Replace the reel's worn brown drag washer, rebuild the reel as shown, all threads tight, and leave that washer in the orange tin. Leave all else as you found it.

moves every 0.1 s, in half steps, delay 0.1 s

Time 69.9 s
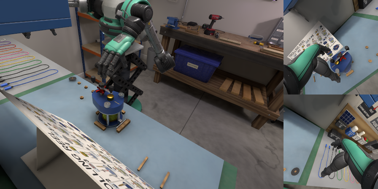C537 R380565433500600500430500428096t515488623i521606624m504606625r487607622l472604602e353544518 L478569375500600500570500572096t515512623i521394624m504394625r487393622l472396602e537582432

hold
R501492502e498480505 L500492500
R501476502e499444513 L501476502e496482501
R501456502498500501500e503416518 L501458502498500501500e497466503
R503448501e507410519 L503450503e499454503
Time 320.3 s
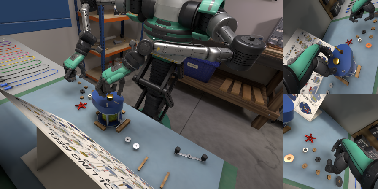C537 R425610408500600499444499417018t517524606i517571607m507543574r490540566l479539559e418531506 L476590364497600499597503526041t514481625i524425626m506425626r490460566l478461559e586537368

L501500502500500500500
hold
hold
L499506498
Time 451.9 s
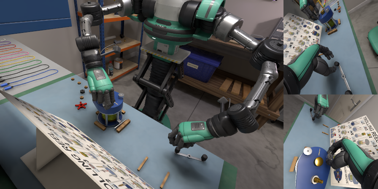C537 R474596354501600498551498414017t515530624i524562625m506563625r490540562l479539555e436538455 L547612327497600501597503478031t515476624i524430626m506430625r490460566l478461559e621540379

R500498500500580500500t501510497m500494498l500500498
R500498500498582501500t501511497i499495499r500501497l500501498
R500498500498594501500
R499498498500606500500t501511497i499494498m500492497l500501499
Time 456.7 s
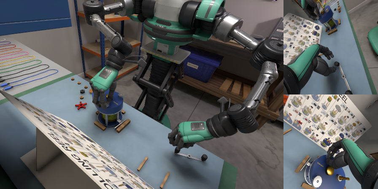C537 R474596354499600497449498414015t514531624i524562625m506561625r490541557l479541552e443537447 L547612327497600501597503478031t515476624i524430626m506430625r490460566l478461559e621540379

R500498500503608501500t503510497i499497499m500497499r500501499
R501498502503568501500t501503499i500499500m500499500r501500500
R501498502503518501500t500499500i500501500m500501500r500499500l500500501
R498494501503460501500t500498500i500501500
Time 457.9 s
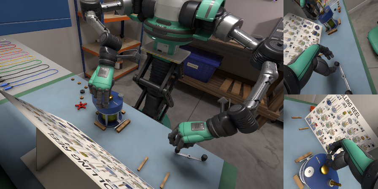C537 R474595354499600498489497401026t513525625i524566625m505566625r490540558l478541552e436534454 L547612327497600501597503478031t515476624i524430626m506430625r490460566l478461559e621540379

R497500499499422498500l500500502
R497502499499422496500r500500502
R500504500501420497500r500500502l500500502
R500506500501414497500
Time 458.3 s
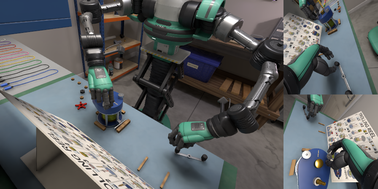C537 R474595354500600497552497415026t515526625i524567626m506567625r490540564l478540556e436538455 L547612327497600501597503478031t515476624i524430626m506430625r490460566l478461559e621540379

R502506499501410497500t500502500i500497500m500499501l501499503
R503504501499436498500t500506500i500494500m500496501
R505500502499472498500m500495500
Rt500502499i499498499m500499499
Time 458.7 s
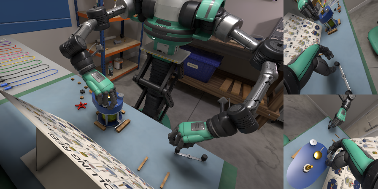C537 R474596354503600499590497457022t515528625i524564626m506566626r490540566l479539559e448542444 L547612327497600501597503478031t515476624i524430626m506430625r490460566l478461559e621540379

R499498503500502500500t500505498i499498499m500499499r500500499l500500499
R497500499501532502500t501510497i499497498m500497498r500500497l501500497e465496527
R499500498501570504500t501512497i499496499m500495498
R500498500499586503500t501509498r500500497l501501497
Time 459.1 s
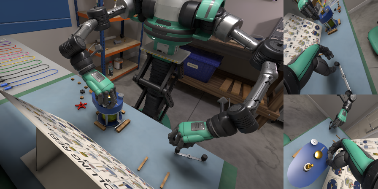C537 R474596354503600499587497451017t515530624i523561625m506564625r490540565l479539558e446541446 L547612327497600501597503478031t515476624i524430626m506430625r490460566l478461559e621540379

R498498501497584499500t501510498i499495499r500500497
R500498500497578499500t501511497m499495498l500500498
R500500500500576500500i499494498r500500497l500500498e484478513
R500500500500580500500l500500498e497498503
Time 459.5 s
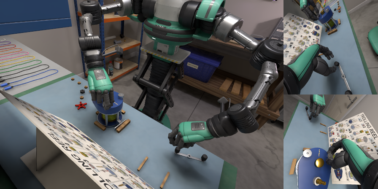C537 R474596354501600497544497410016t515531624i523561625m506564625r490540561l479540555e436537455 L547612327497600501597503478031t515476624i524430626m506430625r490460566l478461559e621540379

R497498499500582500500r500501497l500501498
R497498499498590501500
R497498499498604501500
R499498498498612501500t500510497r500501498l500501499e556508446
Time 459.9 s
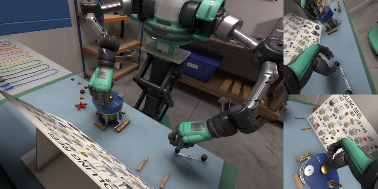C537 R474596354500600497485497401016t515532624i523561625m506563625r490541558l479540552e437537454 L547612327497600501597503478031t515476624i524430626m506430625r490460566l478461559e621540379

R499498498500614500500
R498498501501614502500
R498498501501614502500t500510497r500501500l500501499e603506435
R499498503501584502500t500505499i500498500m500498500
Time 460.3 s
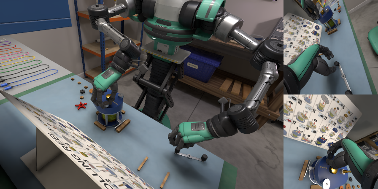C537 R474596354499600498423497436016t515531624i523561625m506563624r490541556l478541551e451540442 L547612327497600501597503478031t515476624i524430626m506430625r490460566l478461559e621540379

R500498504501538502500t501500500i500501500m500501500r500499500l500500501
Rt500499500i500501500m500501500r500499500l500499501
Rt500498500i500502500m500502500
Rt499498500i500502500m500503500
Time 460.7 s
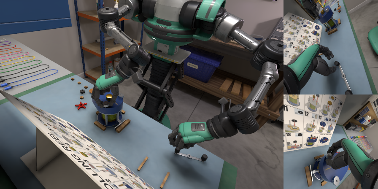C537 R474596354497600499402497479019t515529624i524563625m506564625r490541557l478541552e462540436 L547612327497600501597503478031t515476624i524430626m506430625r490460566l478461559e621540379

Rm500502500
hold
R502500499500500500500
R499498498500490500500
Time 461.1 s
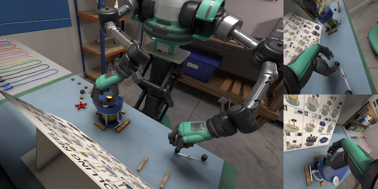C537 R473596354497600499402497479023t515528624i524565625m506566625r490541557l478541552e462540436 L547612327497600501597503478031t515476624i524430626m506430625r490460566l478461559e621540379

R499496496502450499500
R499492496502408499500i500502500r500500501l501500501e413488547
R498494501500390500500t500499500r500499502l501498503e403484560
R499496503499386498500
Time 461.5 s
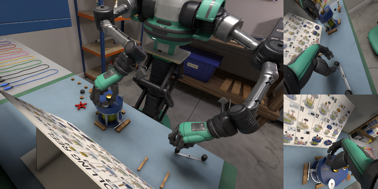C537 R474595353497600499415497447023t515527624i524565625m506566625r490541557l478541552e453539441 L547612327497600501597503478031t515476624i524430626m506430625r490460566l478461559e621540379

R499498503501386497500r500500502
R501500502501388497500r500500502l500500501e444492554
R500500500499400498500m500501500l500500501e463482536
R498498501499412498500r500500502l500500501
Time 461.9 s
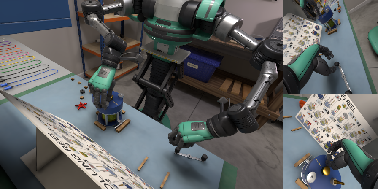C537 R474595354498600499472498404025t515526624i524567625m506566625r491540559l479539555e438537453 L547612327497600501597503478031t515476624i524430626m506430625r490460566l478461559e621540379

R498498501499418498500l500500501
R500500500499420496500i500501500r500500502l501500502
R499500498499420496500m501500500r500500502
R500504500501418497500l500500502
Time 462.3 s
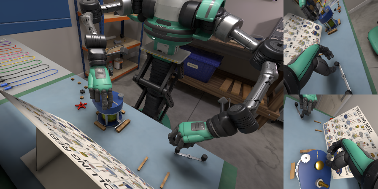C537 R474595354500600498542498409025t515527624i524567625m506567625r491540562l478539556e436537455 L547612327497600501597503478031t515476624i524430626m506430625r490460566l478461559e621540379

R500506500501414497500r500500502l500500502
R503506501499414498500t500502500i500498500m500499500r499500503l500500502
R504502500497442499500t500505500i500495500m500496500
R503500501
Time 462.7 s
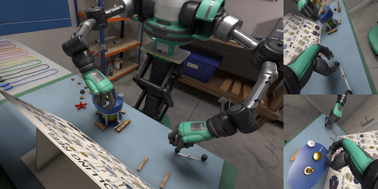C537 R473596353502600499587498450025t515527624i524567625m507567625r490540565l479539559e447542446 L547612327497600501597503478031t515476624i524430626m506430625r490460566l478461559e621540379

R499498503500496500500t500499500i500495500m500496500
R498500501500504500500t500503499i500499500m500501500
R499500498501536502500t501507498i499498499m500499499r500500499l500500499e462496528
R499500498501572504500t501512497i499497498m499497498r500500497l501500497
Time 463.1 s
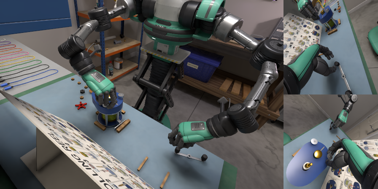C537 R474596353503600498591497458020t515528624i524562625m507563625r490540566l479539560e450542443 L547612327497600501597503478031t515476624i524430626m506430625r490460566l478461559e621540379

R498498501498586501500
R500498500497584499500i499495499r500500497l501501497
R502498499499580498500t501510497i499494498m500498499r500500497
R502498499500580500500i499493498l500500498e484486515
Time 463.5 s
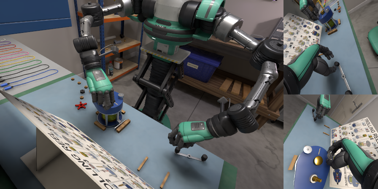C537 R473596354501600498561498421016t515531624i524563625m506562624r490540563l479539557e437539454 L547612327497600501597503478031t515476624i524430626m506430625r490460566l478461559e621540379

R502500499500582500500t502511497m500497499r500500497l500500498e500522506
R501498497498586501500l500500498e516542496
R499498498498598501500m500497500r500501497l500501498
R499498498500608500500
